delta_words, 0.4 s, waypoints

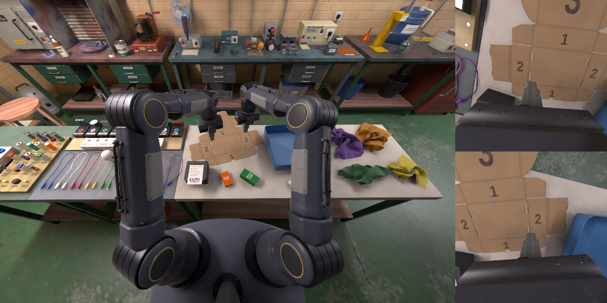R 94 584 565, 0 100 0, 95 0 30, 0. L -80 585 510, 0 100 0, 95 0 30, 0. Base. Head 0 54. Camera 690, 0 81 59, 100 0 0

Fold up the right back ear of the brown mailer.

R left 15 down 66 away 8 tipaway 0 open 1 L left 3 down 66 away 13 tipaway 0 open 1 B500500500 E499500
